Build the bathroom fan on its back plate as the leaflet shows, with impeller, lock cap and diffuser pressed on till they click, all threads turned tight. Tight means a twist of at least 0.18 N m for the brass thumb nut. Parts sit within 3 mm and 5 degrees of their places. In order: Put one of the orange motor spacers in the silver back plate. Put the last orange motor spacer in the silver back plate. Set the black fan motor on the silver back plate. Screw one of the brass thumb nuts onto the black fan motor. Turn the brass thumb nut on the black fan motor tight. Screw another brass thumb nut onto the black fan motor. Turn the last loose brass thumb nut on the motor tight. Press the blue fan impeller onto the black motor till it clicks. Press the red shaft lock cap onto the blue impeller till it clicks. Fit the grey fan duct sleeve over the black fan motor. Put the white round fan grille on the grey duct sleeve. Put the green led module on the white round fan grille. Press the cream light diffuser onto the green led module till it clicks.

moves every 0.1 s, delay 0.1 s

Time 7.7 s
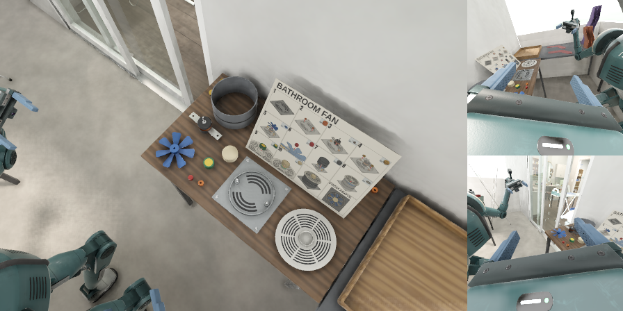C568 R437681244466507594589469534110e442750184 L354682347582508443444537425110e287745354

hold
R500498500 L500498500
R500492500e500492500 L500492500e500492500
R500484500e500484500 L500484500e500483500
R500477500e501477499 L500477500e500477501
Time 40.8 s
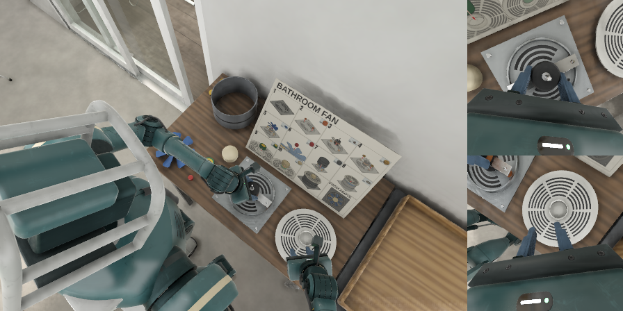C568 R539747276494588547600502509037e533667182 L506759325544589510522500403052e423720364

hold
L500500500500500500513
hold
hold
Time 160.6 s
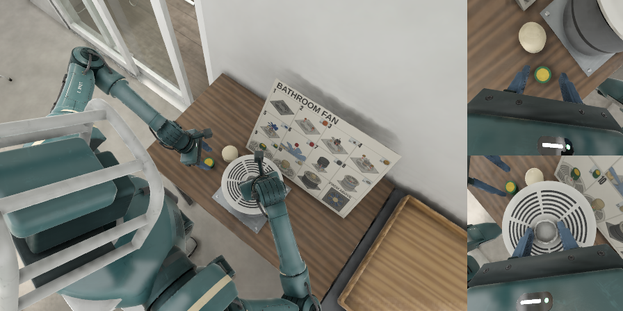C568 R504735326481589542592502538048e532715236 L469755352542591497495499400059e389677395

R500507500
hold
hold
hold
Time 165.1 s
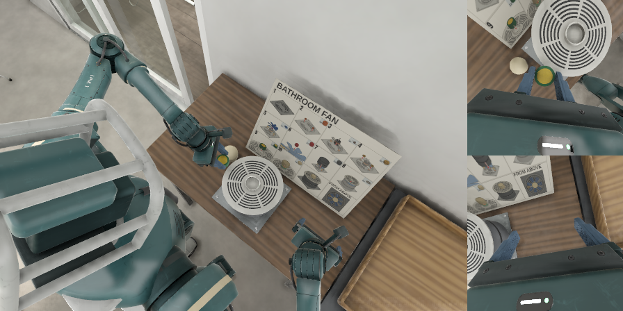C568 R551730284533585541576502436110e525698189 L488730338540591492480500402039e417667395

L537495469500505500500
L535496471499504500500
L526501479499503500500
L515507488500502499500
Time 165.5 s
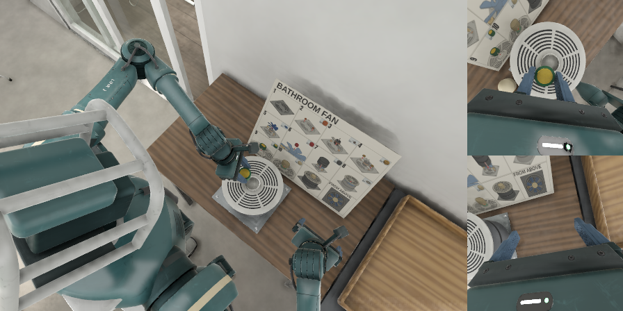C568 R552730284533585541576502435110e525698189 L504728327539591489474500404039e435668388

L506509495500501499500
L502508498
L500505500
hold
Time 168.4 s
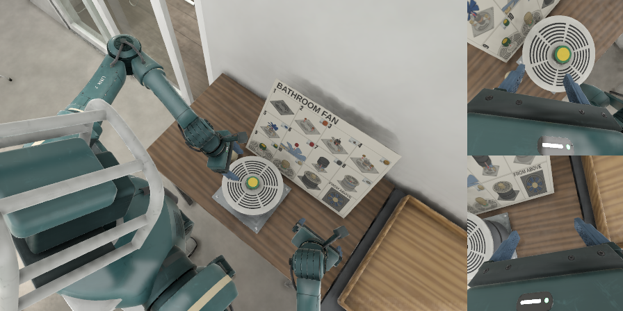C568 R551730285533585542576502436110e525698189 L492727340543590494486500401078e415666396

L489504546500490499500e460496508
L497514544500491499500
L501529534500491499500
L501542522500491499500
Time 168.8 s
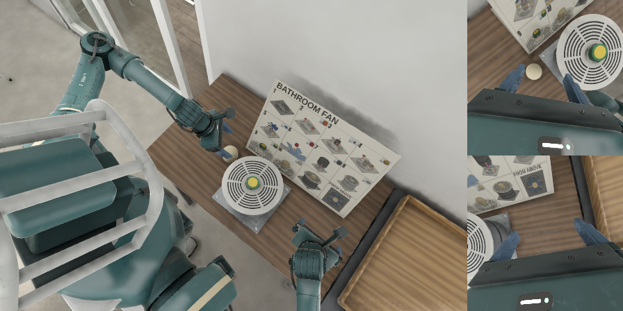C568 R551730284533585542576502436110e525698189 L488733358544590500500500400078e402668397

L500547512500491499500
L500543505500493499500e504522495
L500533502500495500500
L500522501
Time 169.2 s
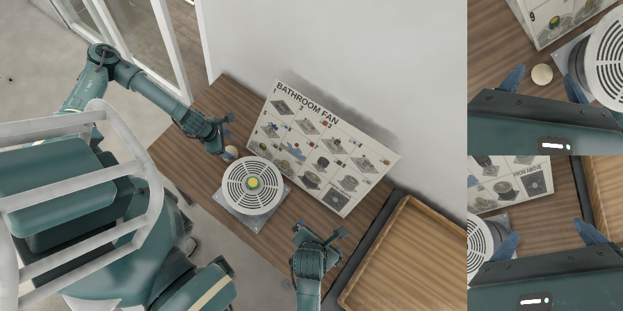C568 R552730284533585542576502436110e525698189 L488751362545589505511500401078e402677395

L499511500500499500500
hold
L500500499
hold
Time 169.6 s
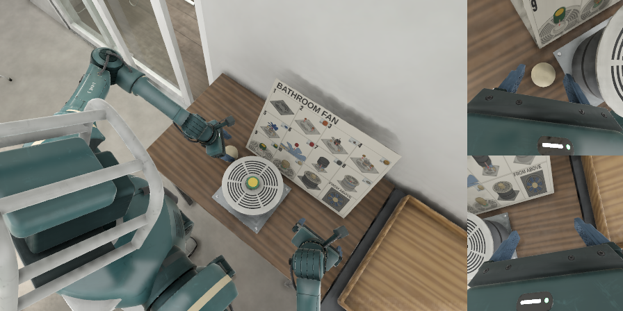C568 R551730284533585542576502436110e525698189 L488754361545589505512500401078e403679395

L500501500
L500507500
L500514500
L500519499500500499500
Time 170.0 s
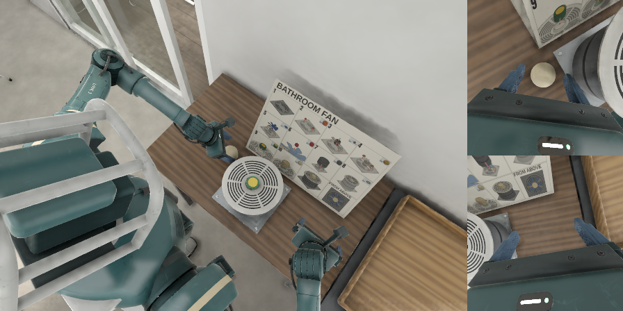C568 R551730284533585542576502436110e525698189 L488757361545589505512500401078e403681394

L500521500
L500517500
L500512500
L500507500
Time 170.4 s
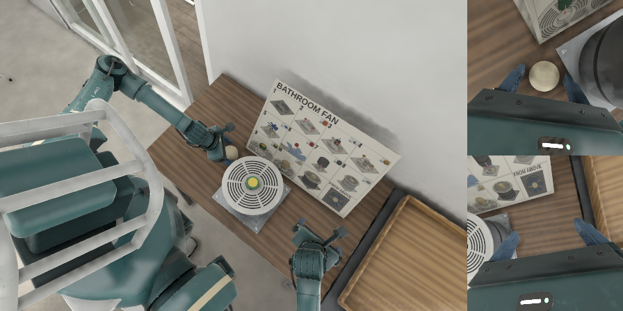C568 R551730284533585542576502436110e525698189 L488764361545589505512500401078e403685393

hold
hold
L500499500501500500460
L500499500501500500460
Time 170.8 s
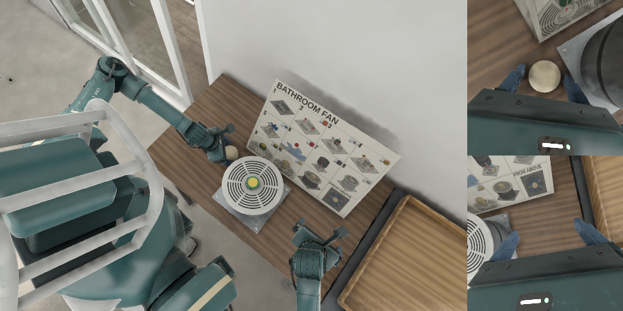C568 R551730284533585542576502436110e525698189 L488765361545589506512501401071e403685393

L500500500500500500460
L500500500500500500460
L500500500500500500490
L500500500500500500490
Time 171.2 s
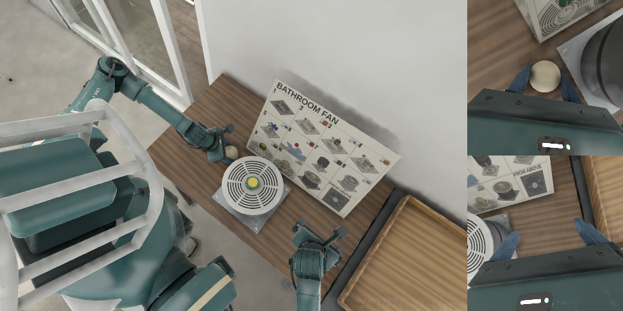C568 R551730284533585542576502436110e525698189 L488765361545589506512501401057e403685393

L500500500500500500490
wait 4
L500493500e500493503
L500484500e500489504
L501471499500503500500e498482506
L501461497500505500500e497477507
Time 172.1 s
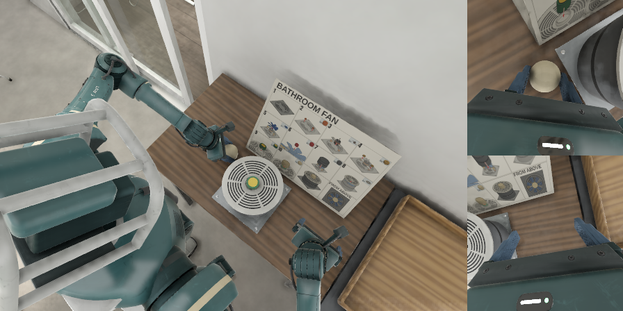C568 R551730285533585542576502436110e525698189 L488758361546589505510501401057e403681394

L502454495500507500500
L503452492500508501500
L506452486500509501500
L509455480500509500500e513476502
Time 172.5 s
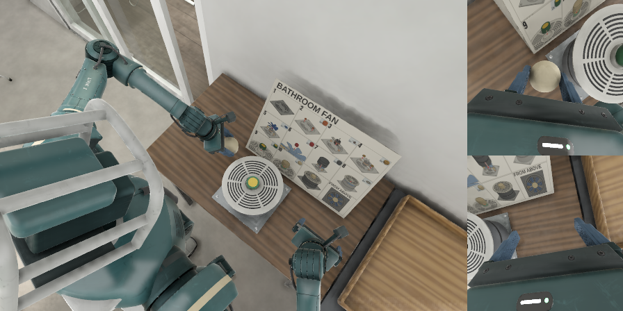C568 R551730285533585542576502436110e525698189 L490738358545589500499501400057e403670397

L513462472500510500500
L516472464500510500500
L519485458500509500500
L521495455499508500500e544501487
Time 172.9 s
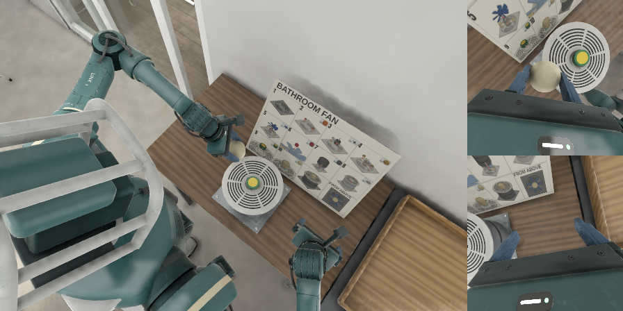C568 R551730284533585541576502435110e525698189 L497725343545589494485501401057e416665396

L521501454499508500500e544503484
L519503458500508499500e540504482
L514507469500506499500
R500499500 L508510481500503500500
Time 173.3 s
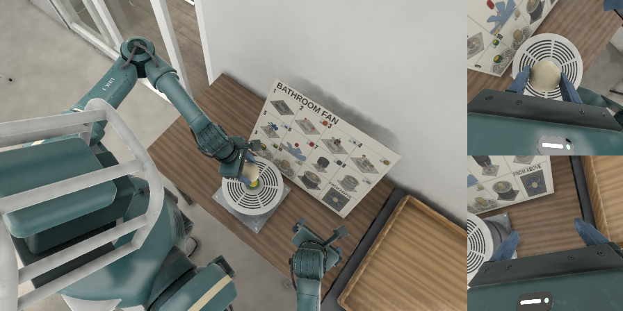C568 R552730284533585542576502436110e525698189 L506727326544589489474501404057e434667389

L504510492500502500500
L501508498
L500505500
hold
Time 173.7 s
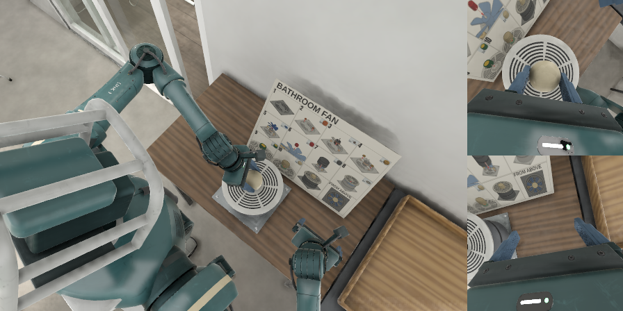C568 R551730284533585542576502436110e525698189 L507730324544589488472501404057e436669388

hold
hold
L500502501
L500504501499500499500
L500506501
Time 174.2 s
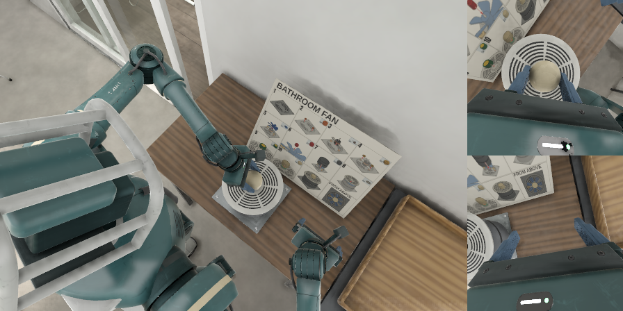C568 R551730284533585542576502436110e525698189 L507731324545589488472501404057e435670388

L500507500
L500509500
L500512500
L500512500
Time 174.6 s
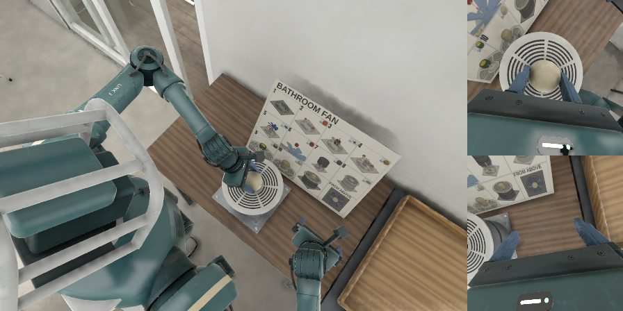C568 R551730284533585542576502436110e525698189 L507735324545589487472501404057e435672388

L500511500
L500511500
L499512500
L500515500
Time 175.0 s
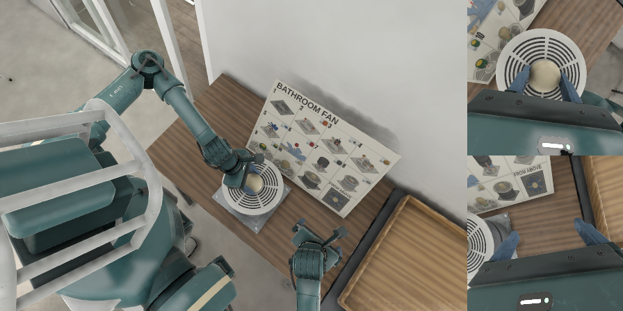C568 R551730284533585542576502436110e525697189 L507737324546588487472501404057e434674388

L500518500
L500519500
L500518500
L500513500e503503498
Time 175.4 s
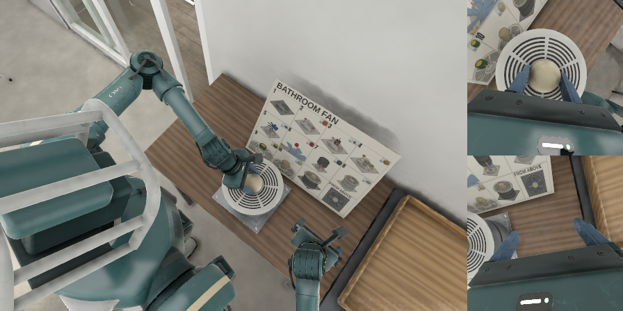C568 R551730284533585542576502436110e525697189 L507737324547587487472501404057e434675388

L500508500e504499498
L500502500
L500497500
L500496500
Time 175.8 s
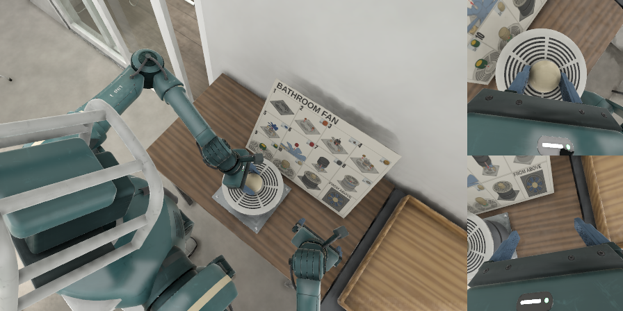C568 R552730284533585542576502436110e525698189 L507737324545588487472501404057e435674388

hold
hold
hold
L500502500
L500505500500500500513
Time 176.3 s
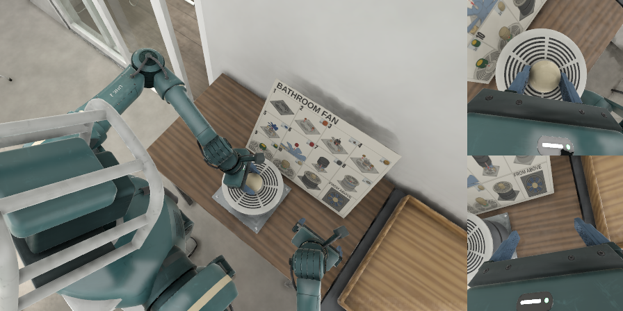C568 R552730284533585542576502436110e525698189 L507737324545589487472501404057e435673388

hold
hold
hold
L500499500
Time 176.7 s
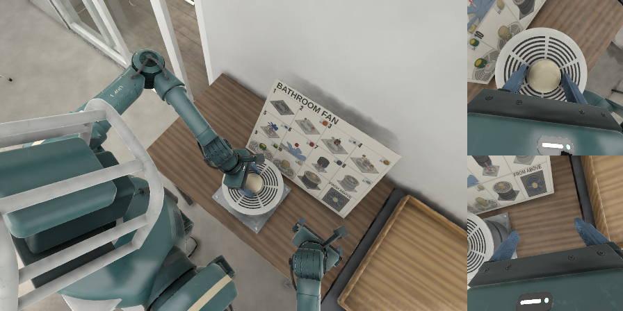C568 R551730284533585542576502436110e525698189 L507738324545589487472501404070e435674388

L500493500
L498484501
L490477506
L481474512500500500540
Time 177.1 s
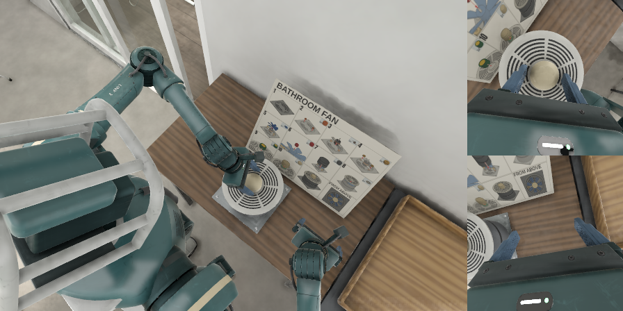C568 R552730284533585542576502436110e525698189 L505732325545589488472501404070e433670389

L470480519e468482518
L461490525
L457494528
L456495527
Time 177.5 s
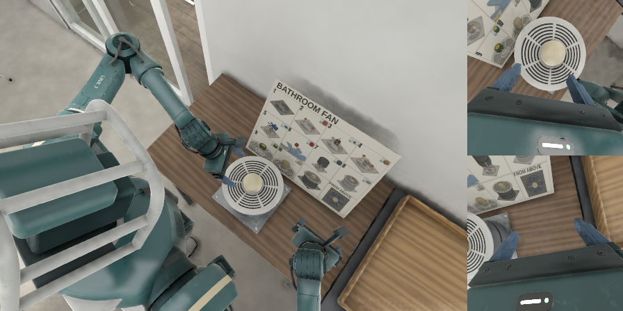C568 R551730284533585542576502436110e525698189 L489725335545588487472501404100e414665396

L458495525
L463496524e446491503
L472497519
L481498512
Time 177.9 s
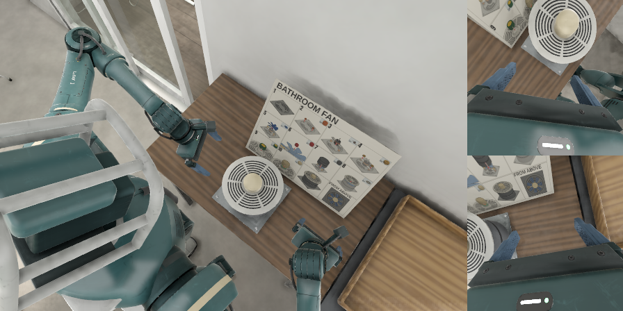C568 R551730284533585542576502436110e525697189 L473723344545588487472500404110e391662397

L490500506
hold
hold
hold
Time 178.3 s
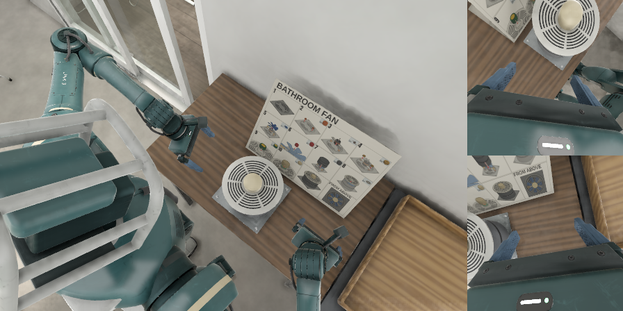C568 R551730284533585542576502436110e525698189 L471723345545589487472500404110e386662397

hold
hold
hold
hold
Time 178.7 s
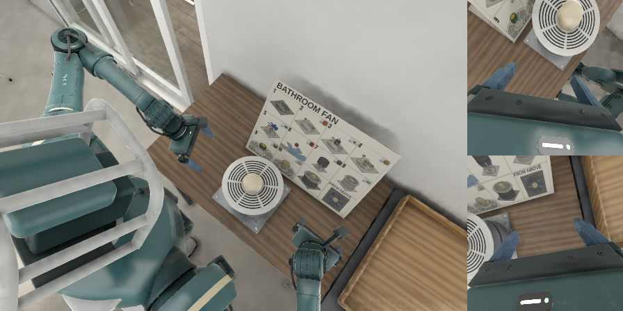C568 R551730284533585542576502436110e525698189 L471723345545589487472500404110e387662397

hold
hold
hold
hold
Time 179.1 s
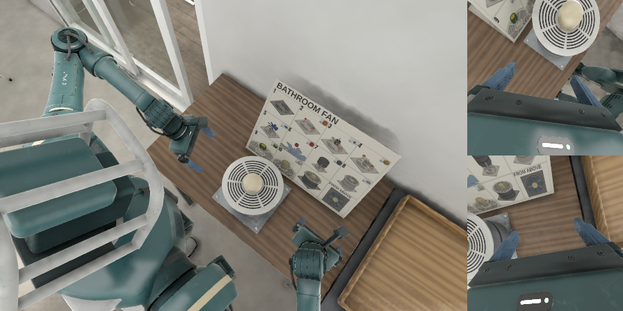C568 R551730284533585542576502436110e525698189 L471723345545589487472500404110e387662397

done
